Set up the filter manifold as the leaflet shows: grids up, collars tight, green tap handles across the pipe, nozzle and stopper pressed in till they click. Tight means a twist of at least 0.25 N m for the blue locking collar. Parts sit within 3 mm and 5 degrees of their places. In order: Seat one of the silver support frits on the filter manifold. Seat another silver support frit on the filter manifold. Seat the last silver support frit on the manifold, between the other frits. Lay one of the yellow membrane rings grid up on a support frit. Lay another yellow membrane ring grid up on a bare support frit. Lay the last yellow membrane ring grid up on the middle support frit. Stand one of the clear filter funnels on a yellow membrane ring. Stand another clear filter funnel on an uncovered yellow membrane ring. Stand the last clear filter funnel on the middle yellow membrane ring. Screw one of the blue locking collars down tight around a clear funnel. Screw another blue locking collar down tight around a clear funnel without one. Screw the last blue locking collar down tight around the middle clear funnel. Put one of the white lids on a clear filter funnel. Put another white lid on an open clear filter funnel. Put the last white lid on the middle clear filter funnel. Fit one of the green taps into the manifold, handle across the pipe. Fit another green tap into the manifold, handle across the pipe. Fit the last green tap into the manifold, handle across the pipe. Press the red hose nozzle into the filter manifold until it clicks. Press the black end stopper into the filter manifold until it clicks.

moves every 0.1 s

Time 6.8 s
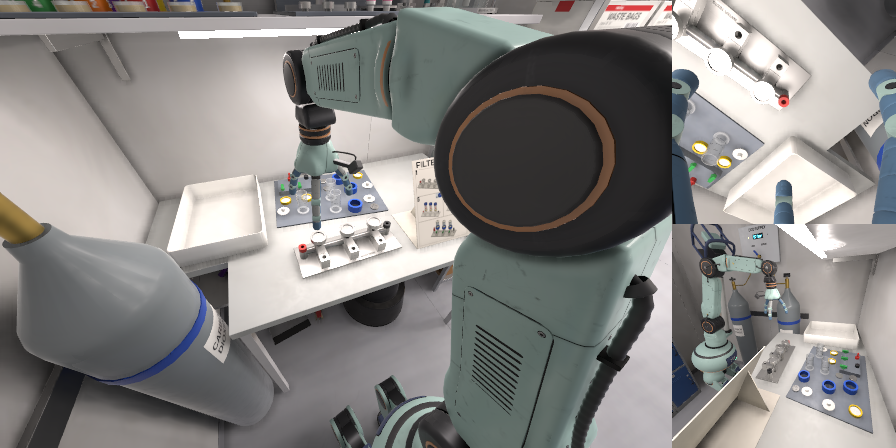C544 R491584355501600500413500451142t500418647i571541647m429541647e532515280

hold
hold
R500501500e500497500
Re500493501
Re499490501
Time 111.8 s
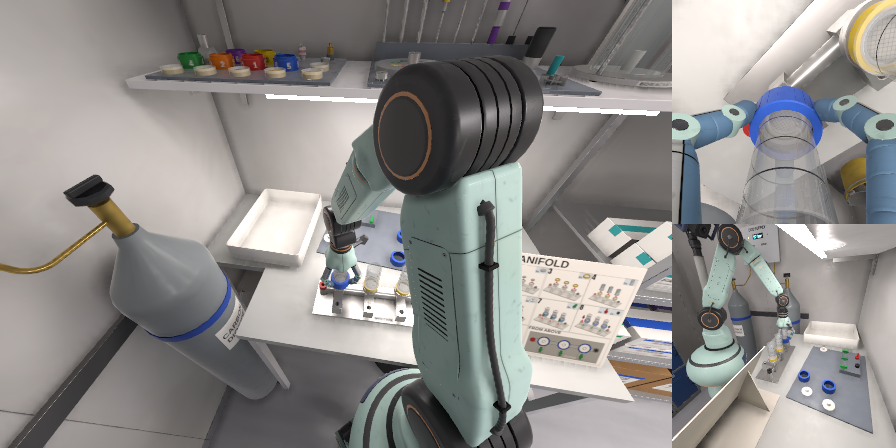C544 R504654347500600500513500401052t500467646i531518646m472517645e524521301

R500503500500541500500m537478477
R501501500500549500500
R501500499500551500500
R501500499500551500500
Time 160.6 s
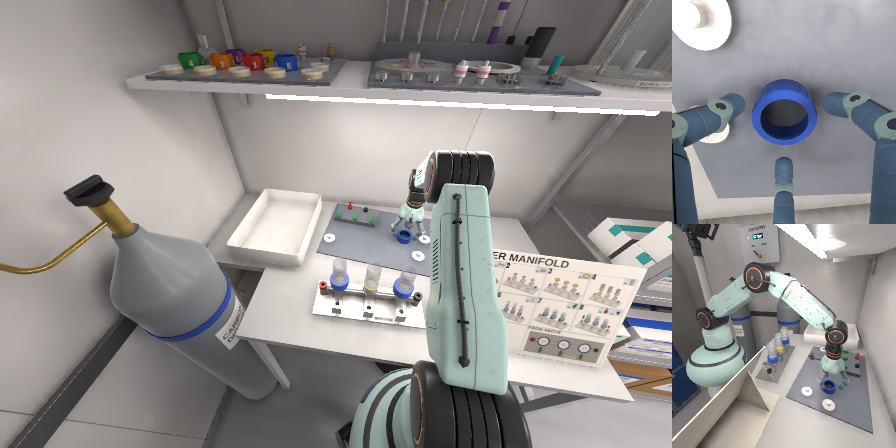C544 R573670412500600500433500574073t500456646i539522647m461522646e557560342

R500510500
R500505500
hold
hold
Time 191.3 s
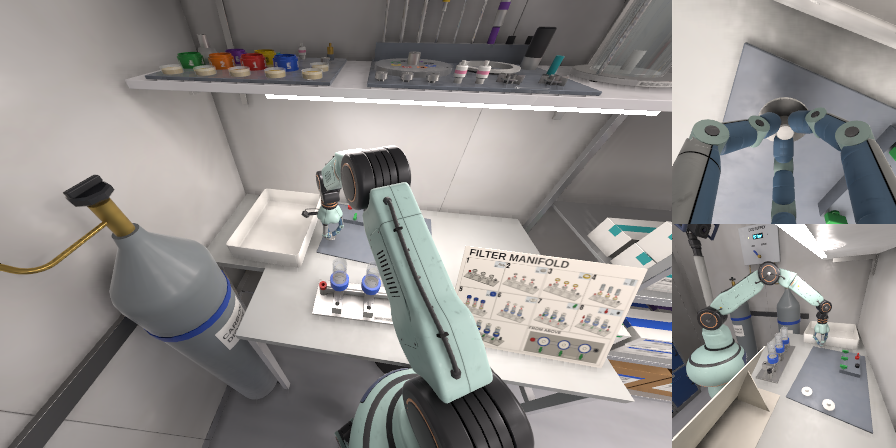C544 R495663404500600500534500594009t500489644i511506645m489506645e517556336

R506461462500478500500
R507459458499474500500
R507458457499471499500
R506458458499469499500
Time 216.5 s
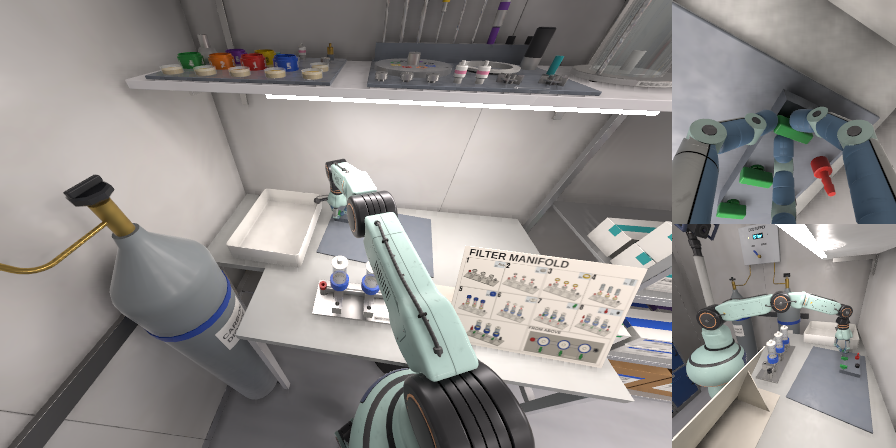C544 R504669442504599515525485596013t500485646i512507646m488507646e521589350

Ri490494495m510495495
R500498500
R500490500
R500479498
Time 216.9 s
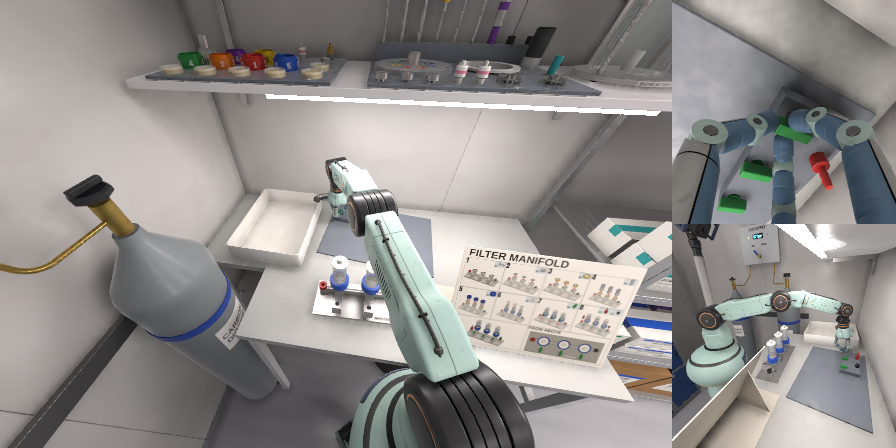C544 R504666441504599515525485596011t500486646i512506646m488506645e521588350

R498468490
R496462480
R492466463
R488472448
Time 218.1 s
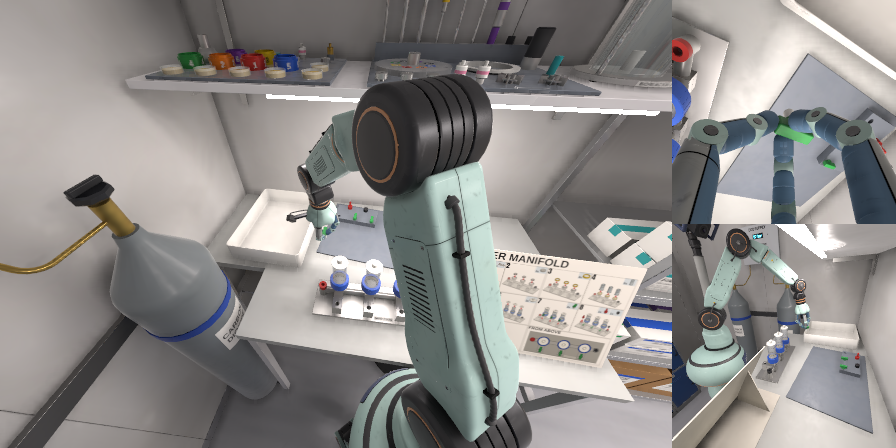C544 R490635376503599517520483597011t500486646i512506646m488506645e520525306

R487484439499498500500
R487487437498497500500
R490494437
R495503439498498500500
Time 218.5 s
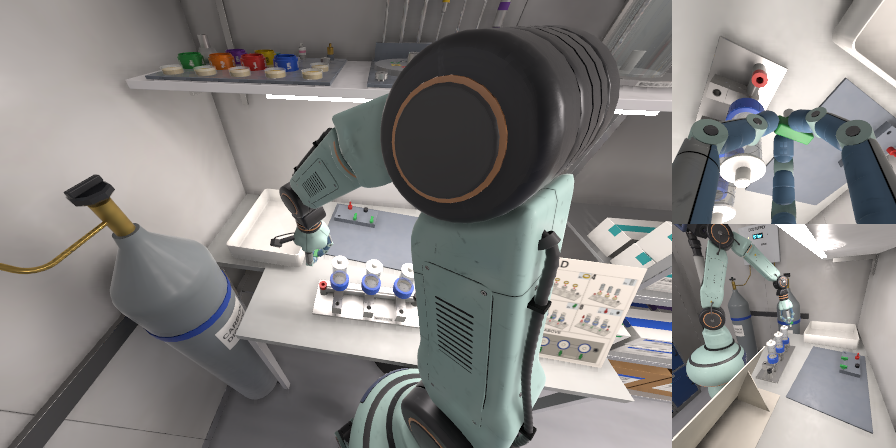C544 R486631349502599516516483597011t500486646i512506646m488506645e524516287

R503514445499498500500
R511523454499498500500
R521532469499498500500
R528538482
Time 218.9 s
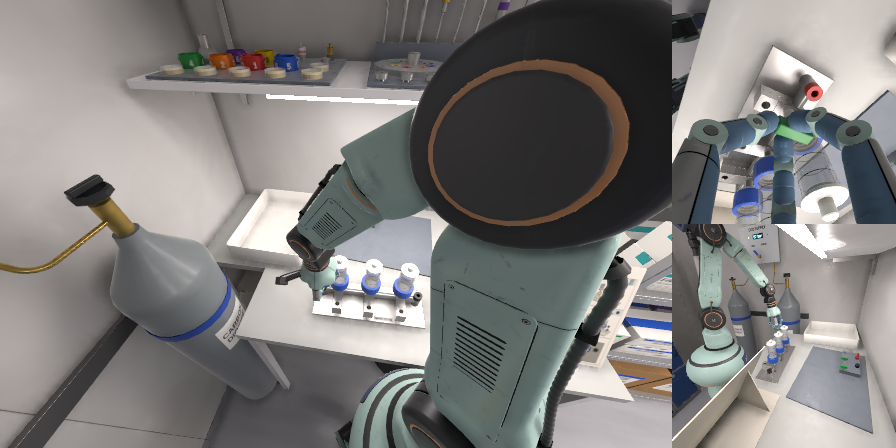C544 R493643331502599516513483598011t500486646i512506646m489506645e527513280

R528537493499499500500
R523533500t500507497i490496495m509496496
R515526501
R508519501
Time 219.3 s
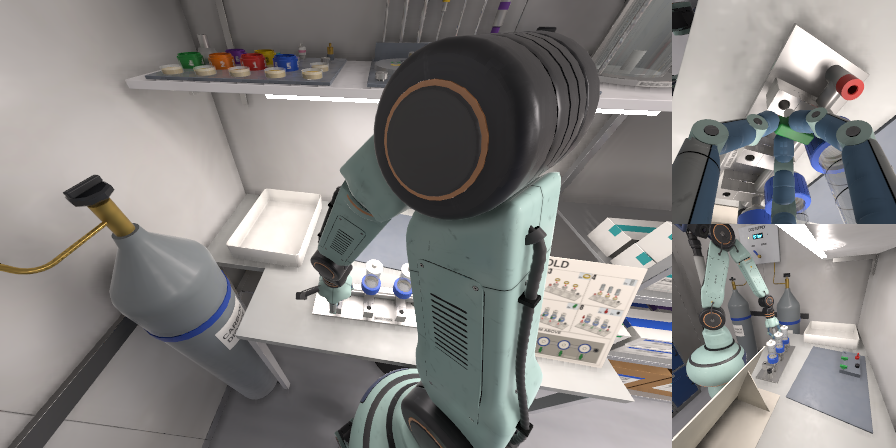C544 R501656330502599515513484598011t500487646i512507646m488507646e524516288

R503510500
R501503500
hold
hold
hold
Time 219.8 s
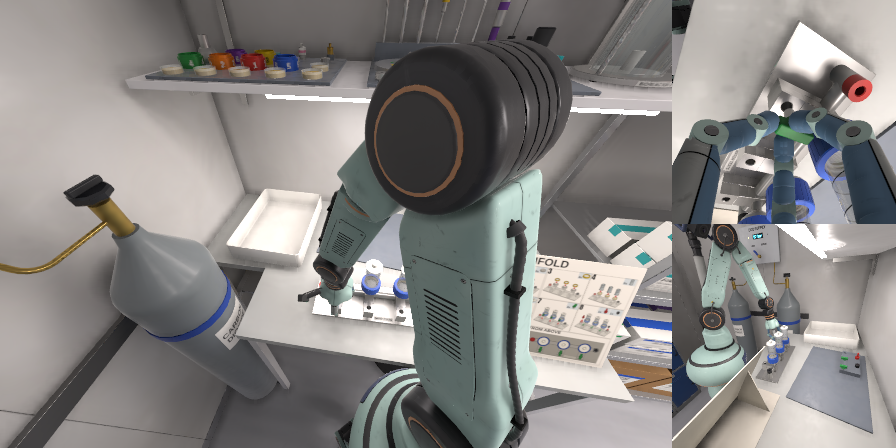C544 R502658330502599516513484598011t500487646i512507646m488507646e522517291

R500502500
R501505500
R501506500
R500505500
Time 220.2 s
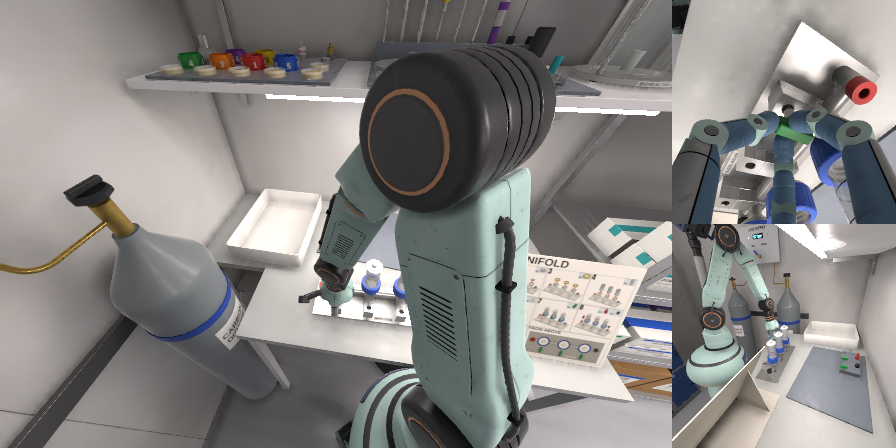C544 R502659330502599516513484598011t500487646i512507646m488507646e521518292

R500506500
R500506500
R500506500
R500505500
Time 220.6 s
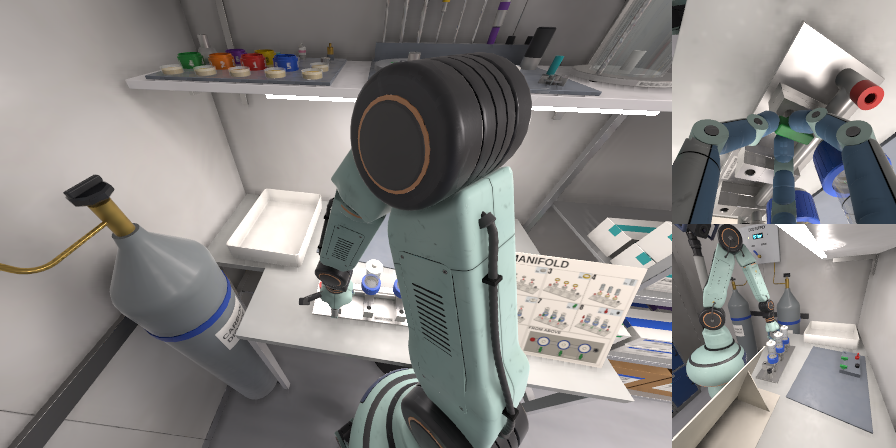C544 R502662330502599516513484598011t500487646i512507646m488507646e520520295

R500505500
R500506500
R500506500
R500505500
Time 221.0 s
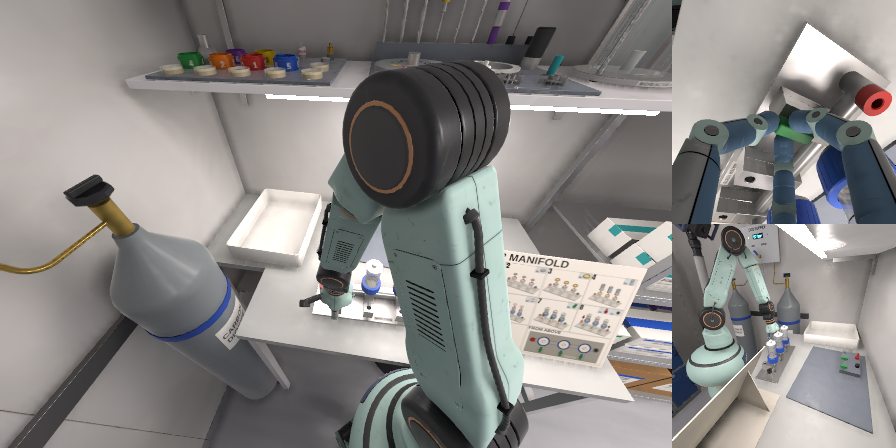C544 R502665330502599516513484598011t500487646i512507646m488507646e518521297

R500504500
Rt500506497m510496495
R500501500
hold
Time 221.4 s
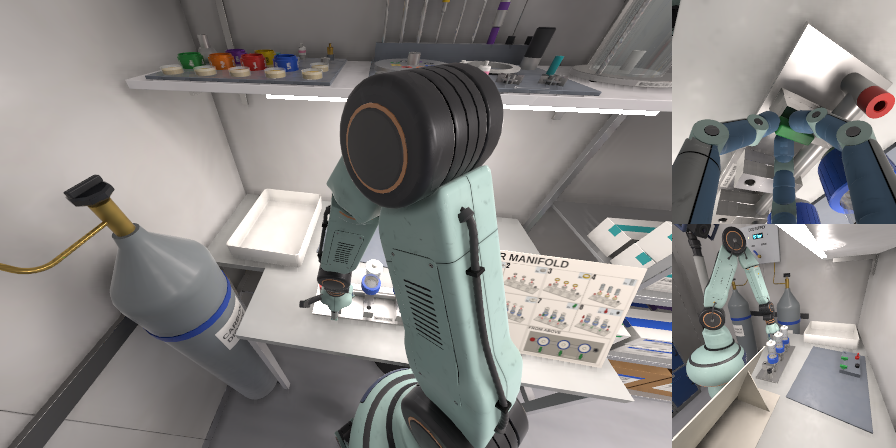C544 R502665331502599516513484598011t500487645i512507646m489507646e517522298

hold
R500500500
hold
hold
hold
R500500500
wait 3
Rt500504498i493496496m508497496
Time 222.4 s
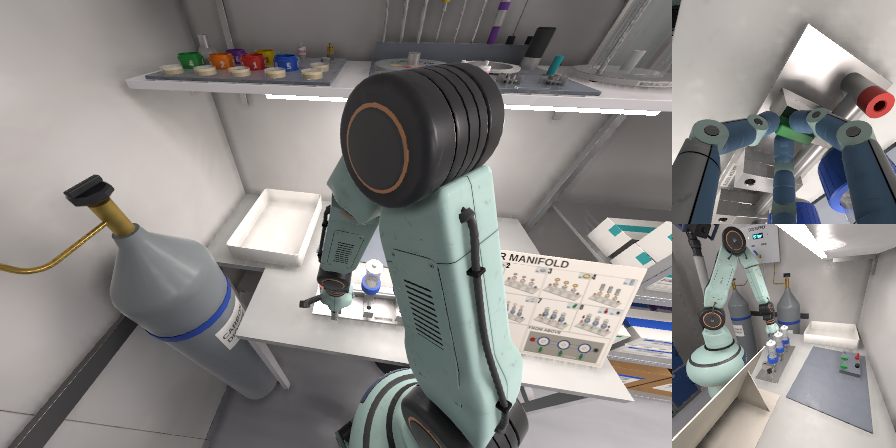C544 R502665330502599516513484598011t500487645i512507646m489507646e517522298

Rt500501500i497499499m503499499
Rt500499500i501501500m499501500
Rt500497500i502502500m497502500
Rt500495500i504502500m496502500
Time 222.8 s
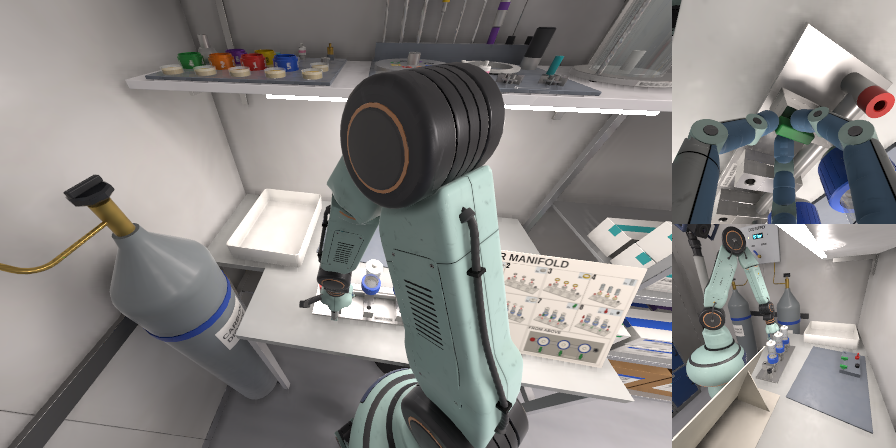C544 R502665330502599516513484598014t500486646i513508646m487508646e517521298

Rt500494500i505503500m495503500
Rt500495501
Rm497502501
R500498500
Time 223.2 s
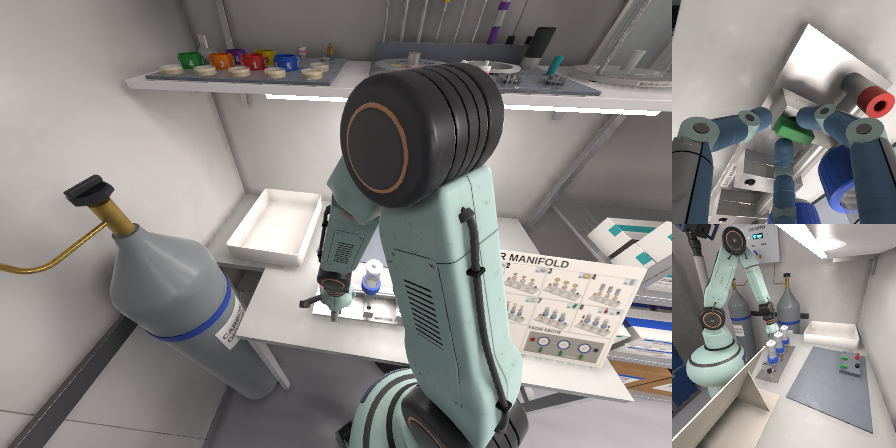C544 R502665330502599516513484598025t500480646i518511646m482510646e517522298

R497490500t500499500
R492480499500499500500
R476474498500497500500
R460473498500496500500
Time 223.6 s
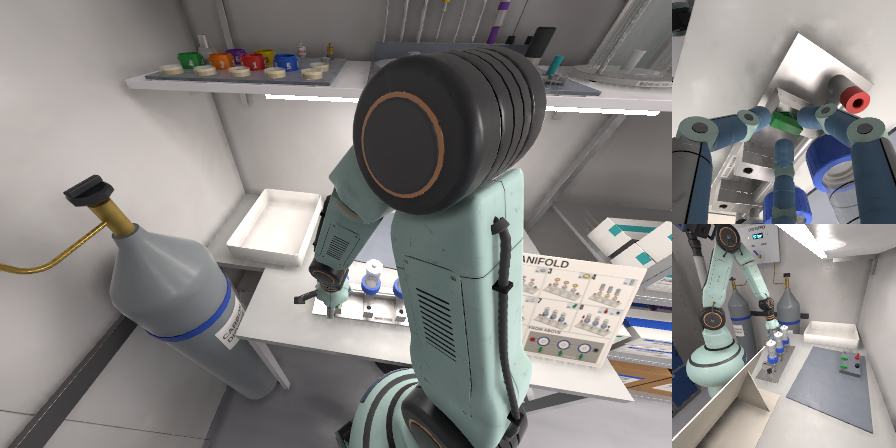C544 R497658330501599516511484598027t500479646i518511646m482511647e520518291

R449479509499494500500
R449487523499492500500
R460492541500490500500
R472494555500489500500
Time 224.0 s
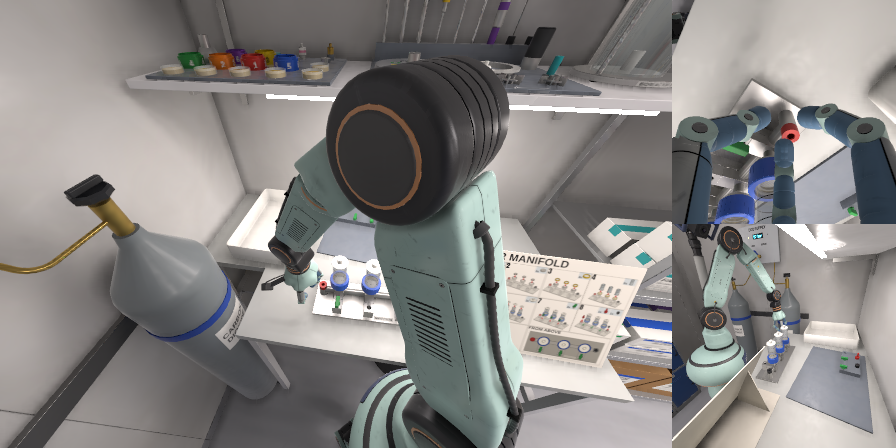C544 R477650340500599516499484599027t500479646i518511646m482511647e514520293

R483497563500489501500
R490499566501488501500
R496500567501487500500
R499500566501488500500
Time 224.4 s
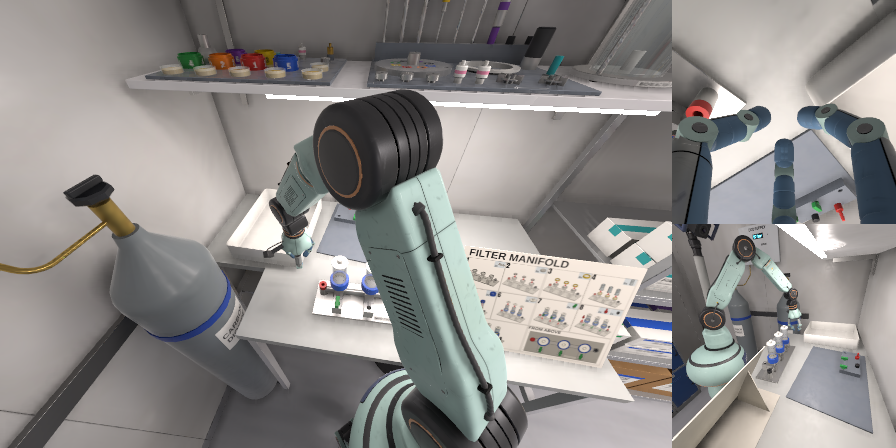C544 R471649367497599514481485597027t500479646i518511646m482511647e510529307

R501501566501488500500
R502501566501488500500
R504501567502488500500
R505501565502489501500
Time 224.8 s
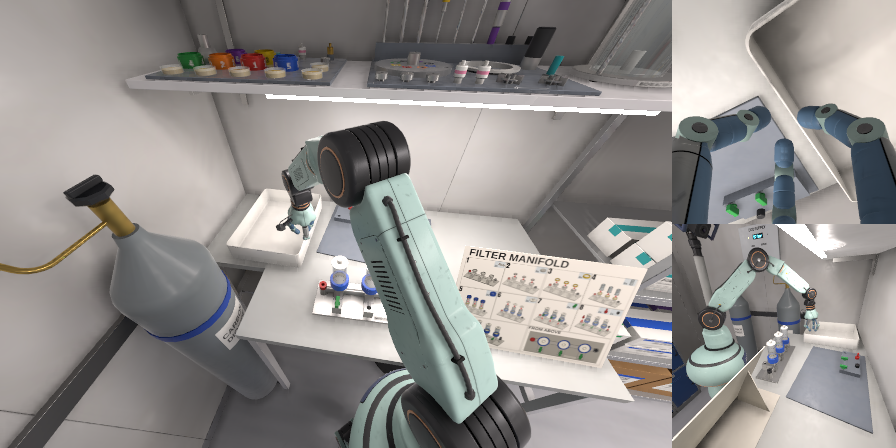C544 R471650396495599514464485592027t500479646i518511646m482511647e509543323

R505501564501490501500
R505501563501491500500
R505502557501493500500
R504501547501495500500
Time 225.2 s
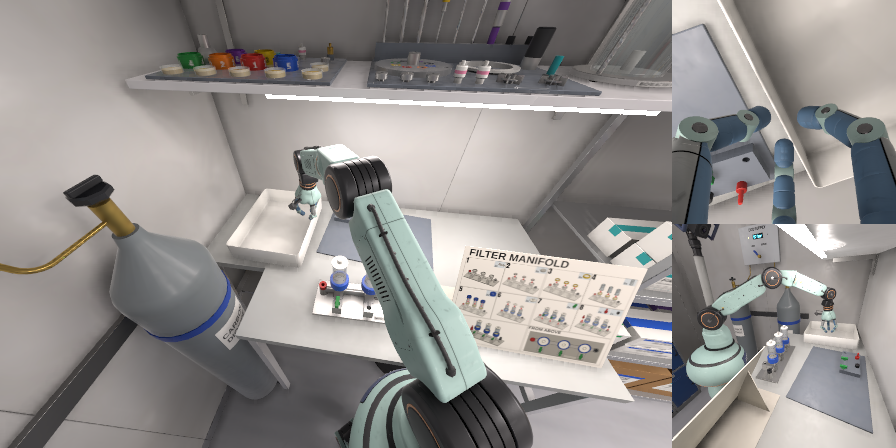C544 R473650423493599512452486587027t500479646i518511646m482511647e510564338

R503500536502497500500
R502501525
R500500513
R500500504
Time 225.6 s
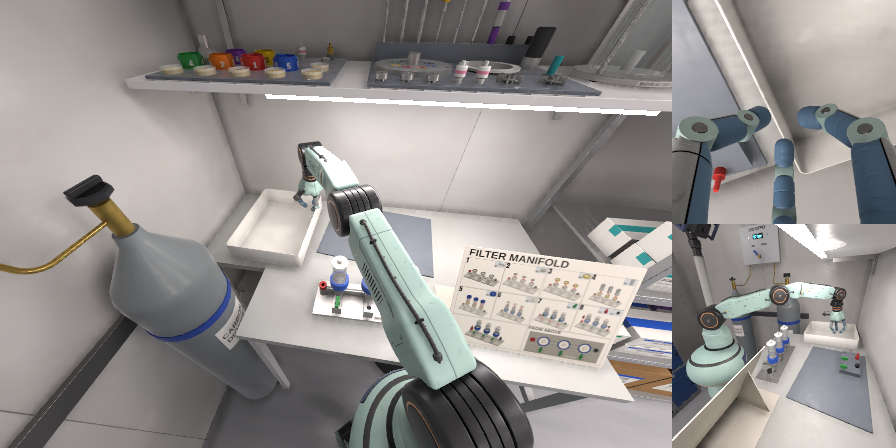C544 R474650434492599513450485585027t500479646i518511646m482511647e510583345

hold
hold
R500501501500500500500
B500503495
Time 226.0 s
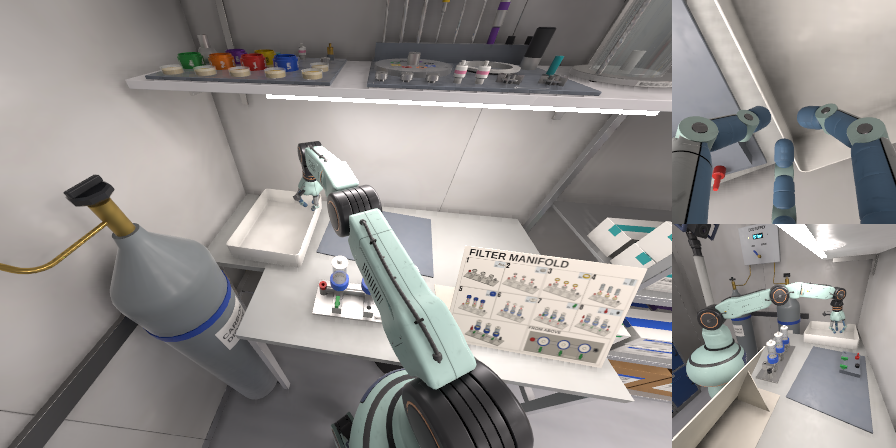C544 R474650435492599514450484585027t500479646i518511646m482511647e510583345

R500500500 B501508487
B501513477
B502518468
B502522460
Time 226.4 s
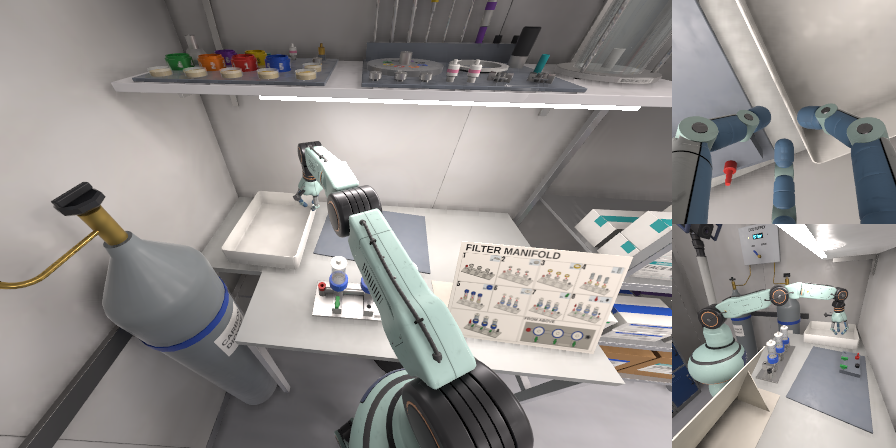C544 R474650434492599514450484585027t500479646i518511646m482511647e510583345

B503526452
B504530446
B504533441
B504534439
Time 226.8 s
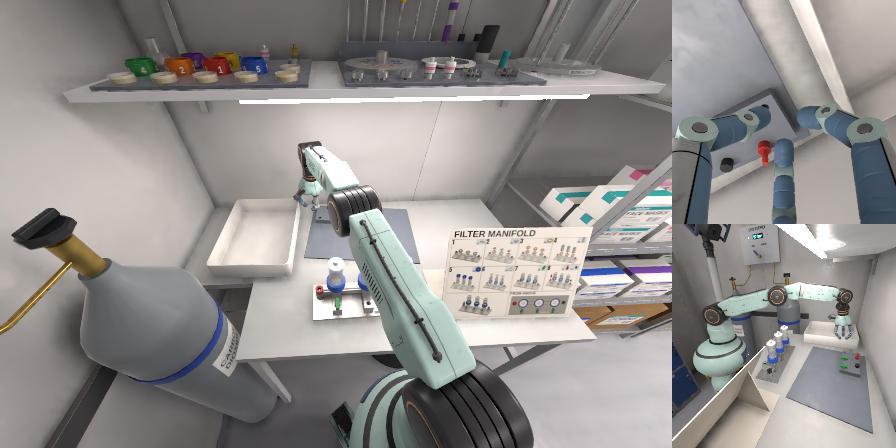C544 R474650434492599514450484585027t500479646i518511646m482511647e510583345

B505536436
B505536436
B505536436
B504534439
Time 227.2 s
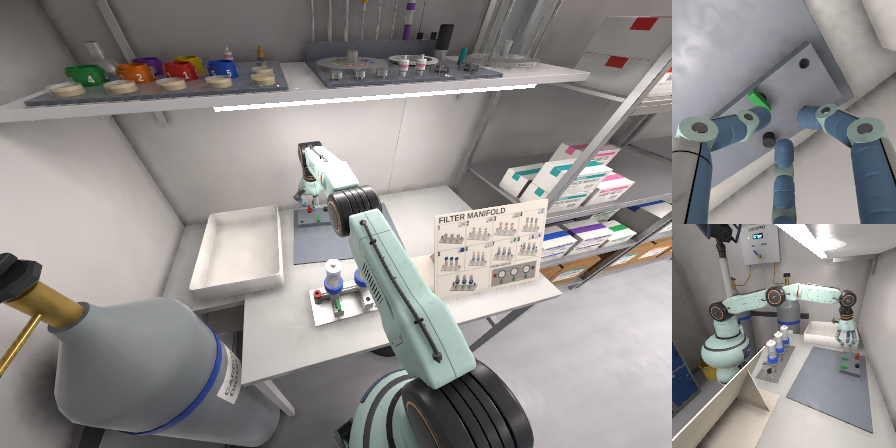C544 R474650435492599514450484585027t500479646i518511646m482511647e510583345

B504532442
B503529447
B503525454
B502521462
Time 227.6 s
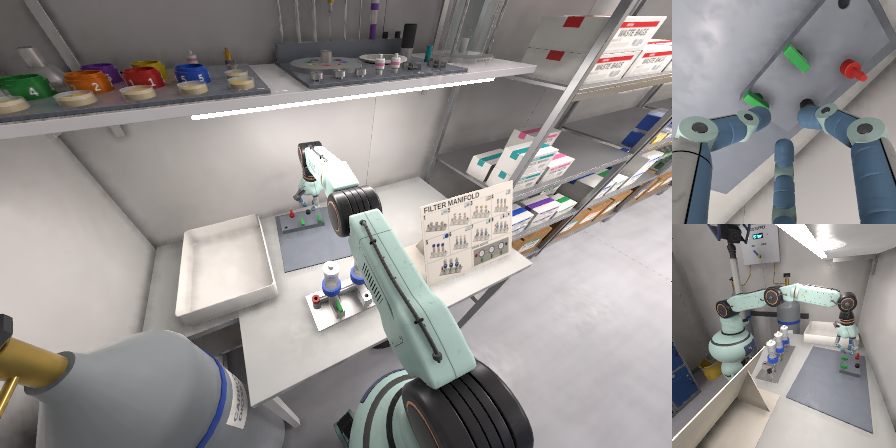C544 R474650435492599514450484585027t500479646i518511646m482511647e511583345

B502517470
B501512479
B501506489
hold
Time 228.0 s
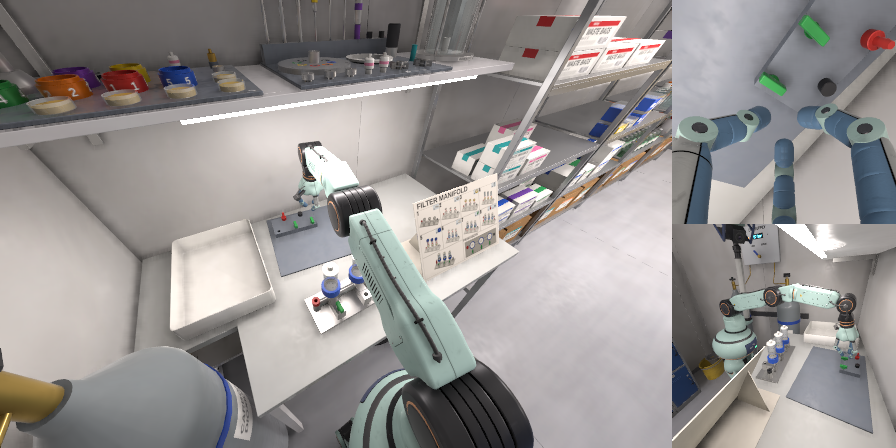C544 R474650435492599514450484585027t500479646i518511646m482511647e511583345

hold
hold
hold
hold
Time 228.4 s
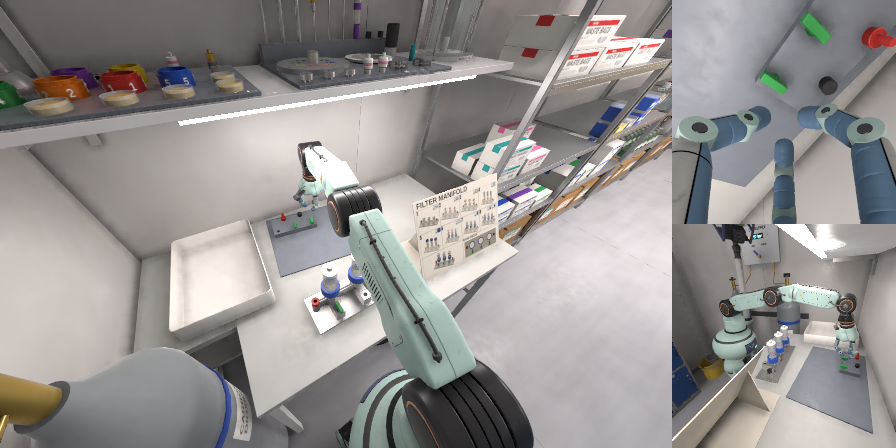C544 R474650434492599514450484585027t500479646i518511646m482511647e510583345

hold
hold
R500503497500502500500
R501507494500504500500
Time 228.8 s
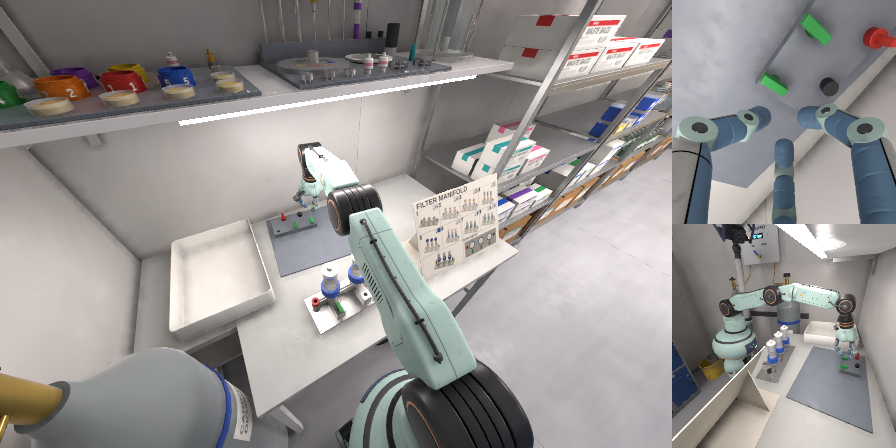C544 R474651434493599514452484586027t500479646i518511646m482511647e510582345

R501514491500506500500
R501522491500508500500
R501521494500507500500
R501517497500506500500
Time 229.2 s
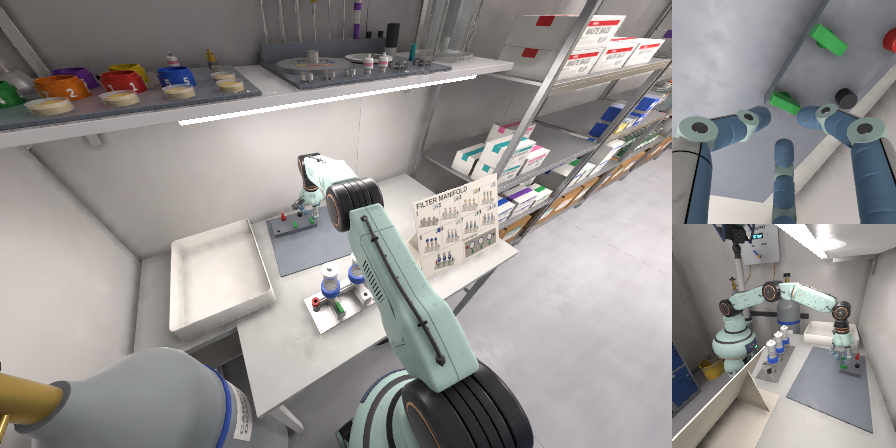C544 R475659431494599514461484591027t500479646i518511646m482511647e510577343

R500508499
hold
R500500500
hold
R500502500
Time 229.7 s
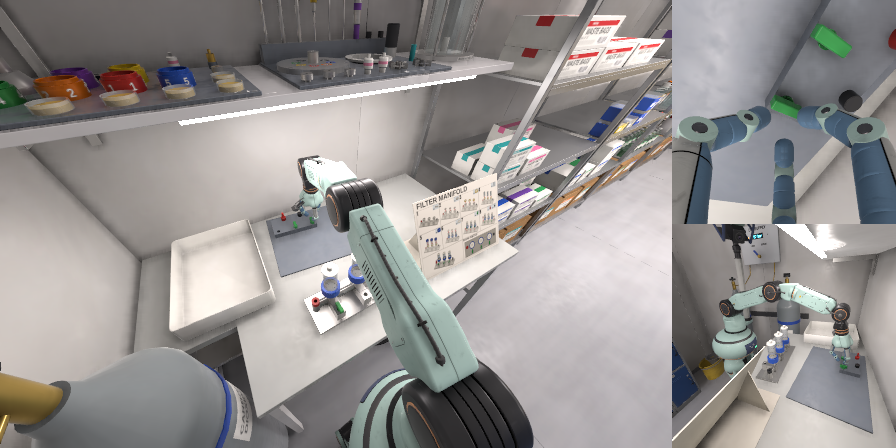C544 R475661431494599515462484591027t500479646i518511646m482511647e509577343

R500510500
R501519500
R501521500
R500517500
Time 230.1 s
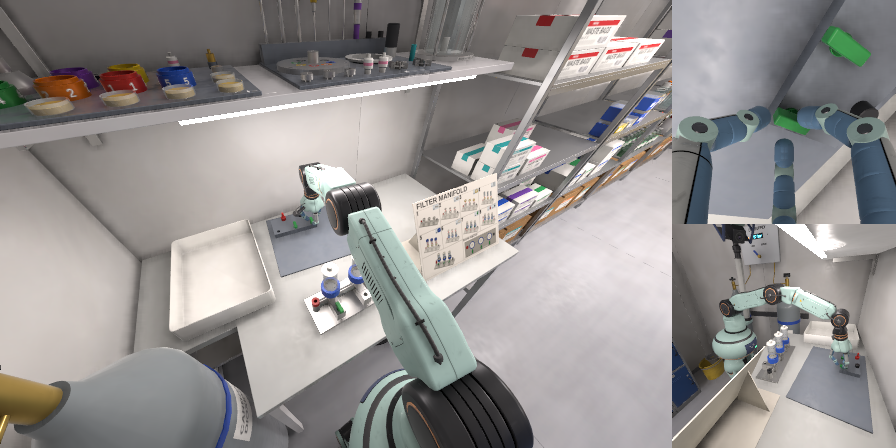C544 R475668430494599515462484591027t500479646i518511646m482511647e509581344

R500509500
R500503500
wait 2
Rt500504500i497498500m504497500
hold
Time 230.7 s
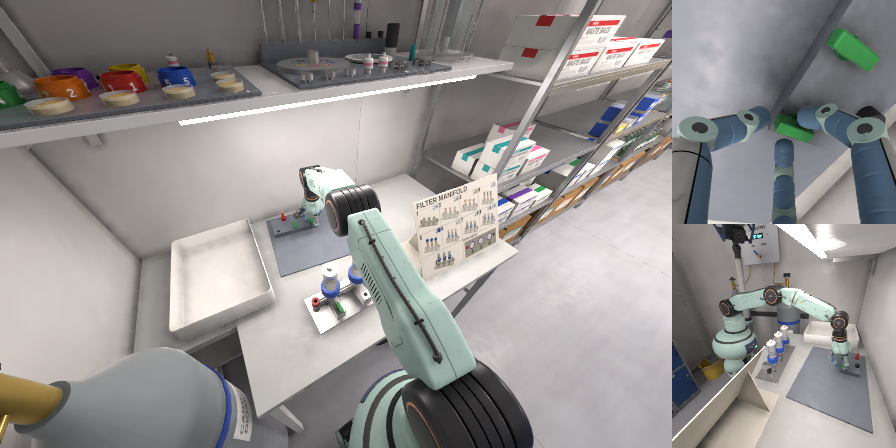C544 R475670430494599515462484591026t500479646i518511646m482511647e509582344

Rt500504500i497498500m505497500
Rt500504500i496498500m504498500
Rt500504500i496498500
Rt500501500i499499500m502499499
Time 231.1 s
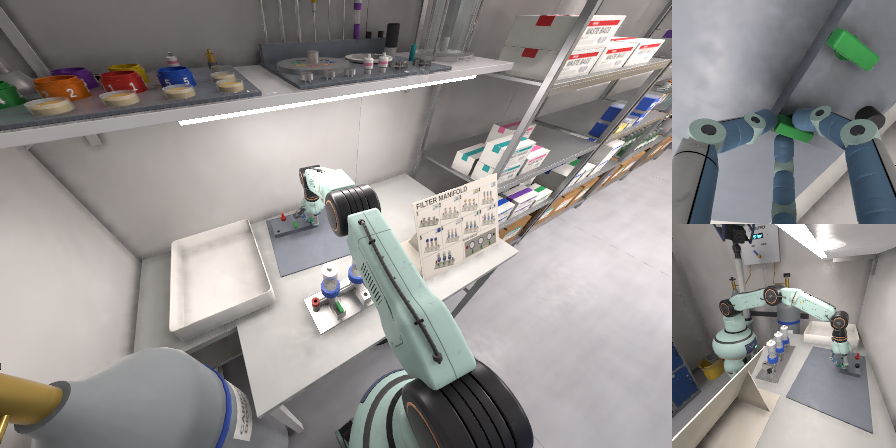C544 R475669430494599515462484591015t500485646i514508646m487508647e509582344

Rt500504498i495497497m507496496
Rt500505497i493496496m509495495
R500498500m508496496
R500490500
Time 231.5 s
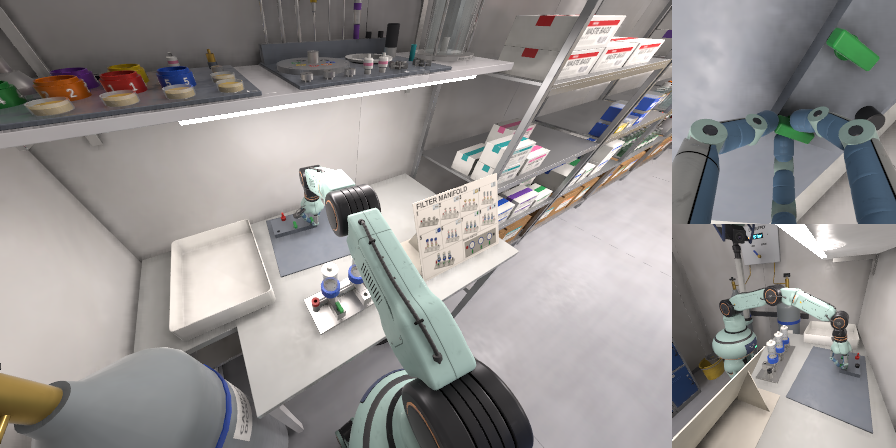C544 R475669430494599515462484591012t500486645i513507646m489506646e509582344

R501479499m507496497
R505466494i493496497
R512458487499499500500t500505498
R522458476i492496496m508496496
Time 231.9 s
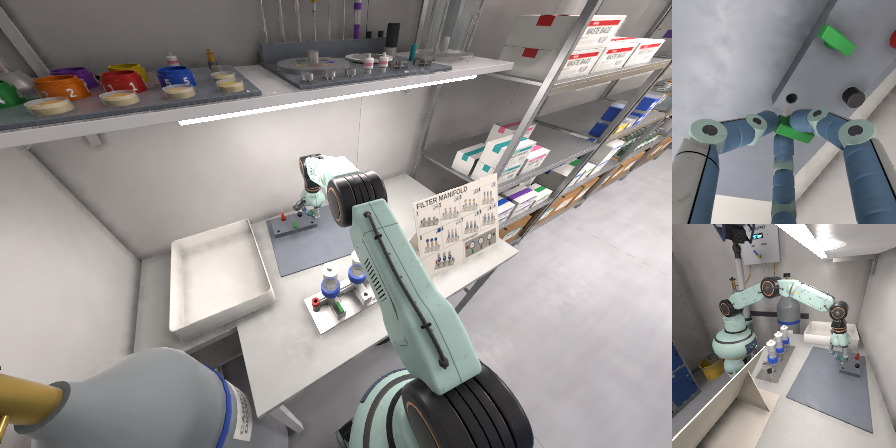C544 R478656428494599515462484591012t500486645i513507646m489506646e511569341

R532463466t500506497i491496495m509495495
R538468460500499500500t500507497i490495495m510495495
R540471457
R540472457499499499500i491496496
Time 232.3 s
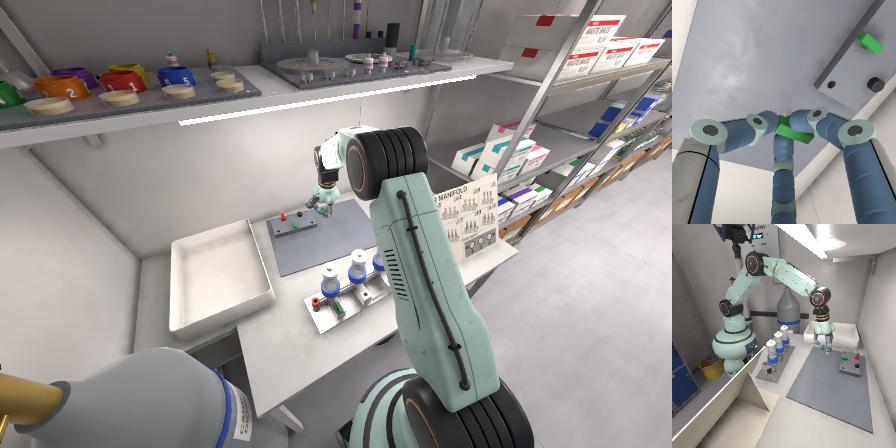C544 R493641411493599516461483590011t500486645i513507645m489506646e520542327

R540472457499498499500
R540473457
R540473458498498500500
R541472457
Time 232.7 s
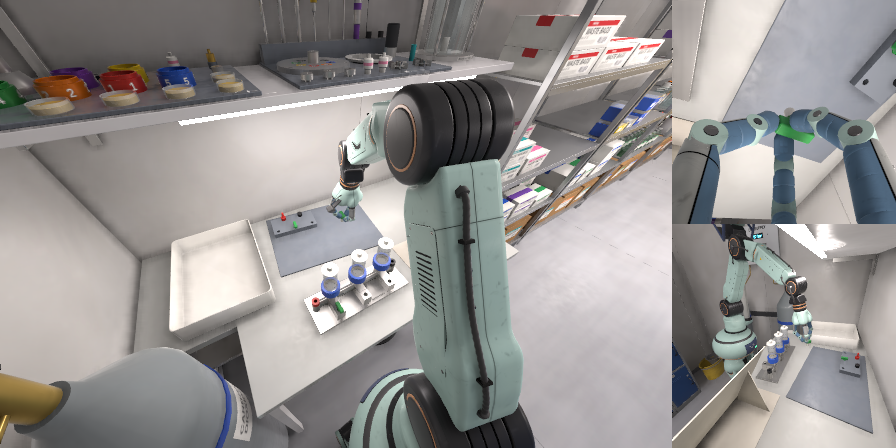C544 R510629392493599515458483589011t500487645i513507646m489506646e530525310

R540473457499498499500
R540474457499498499500
R542475456499498499500
R543480456499498499500
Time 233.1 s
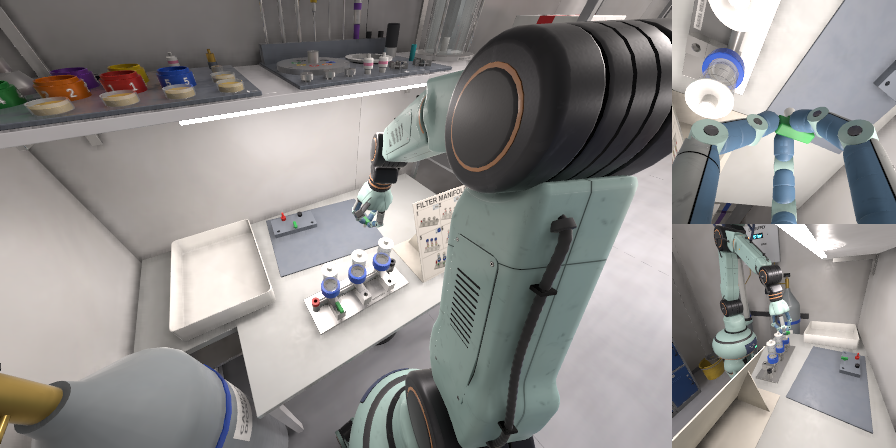C544 R528618373492599515456483588011t500487645i513507646m489506646e538514289

R541487457499498499500
R537499461
R532514467499498499500
R525535475
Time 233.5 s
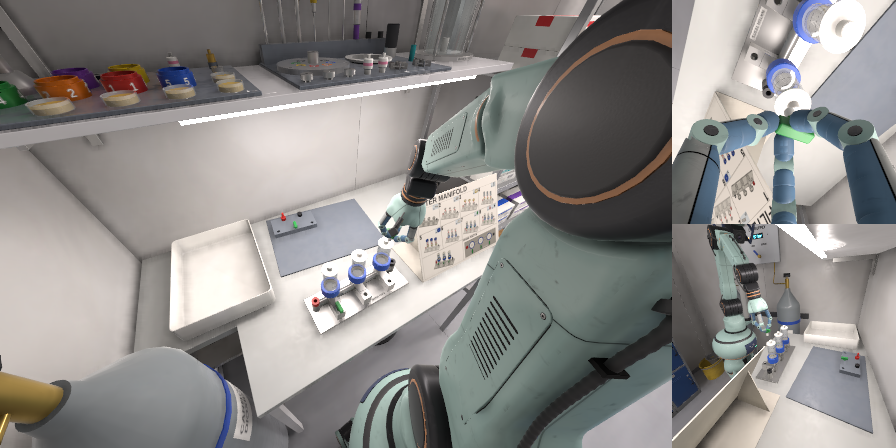C544 R543618356492599515453483587011t500487645i513507646m489506646e541511274

R518551482499499499500
R510557491499499499500
R504558496
R501551499500499500500
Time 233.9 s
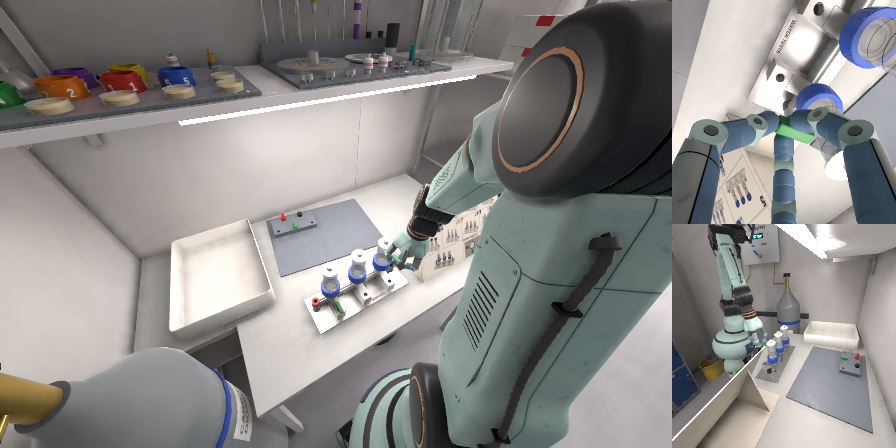C544 R548641351492599513451485586011t500487645i513507646m489506646e543514288

R500542499
R500531499
R500520500
R500510500
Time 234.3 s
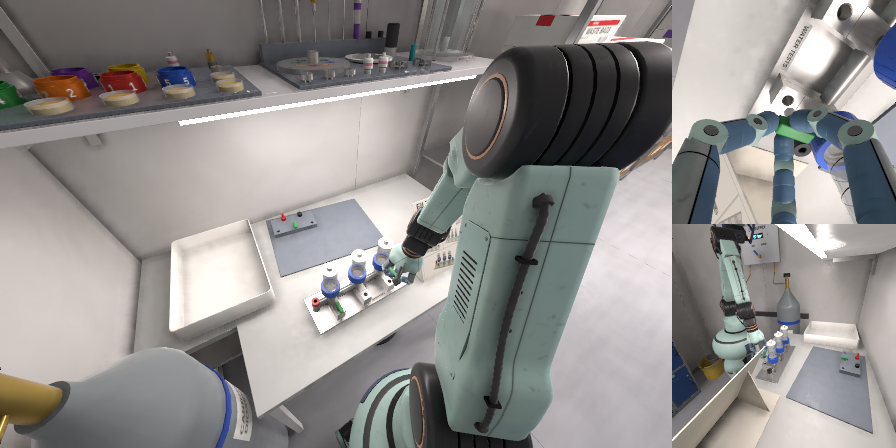C544 R548656351492599513451484586011t500487645i513507646m489506646e545519300

hold
hold
hold
R500501500
R500504500
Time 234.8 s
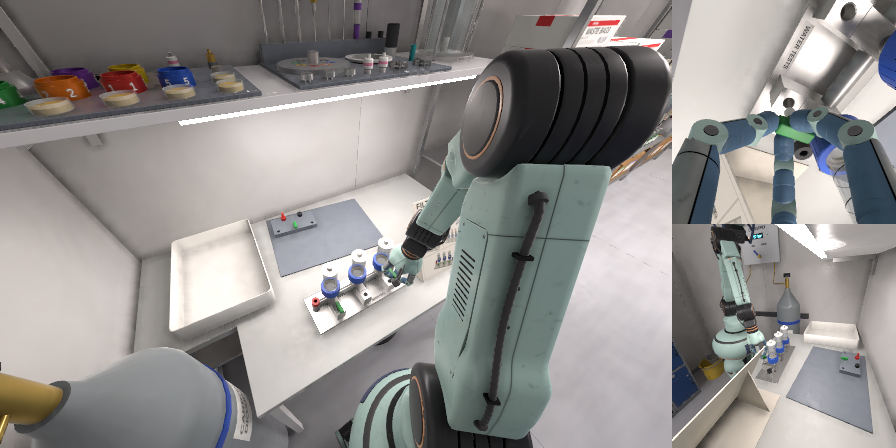C544 R548657351492599514451484586011t500487645i513507646m489506646e545519301

R499505500
R499506501
R499506501
R499505500
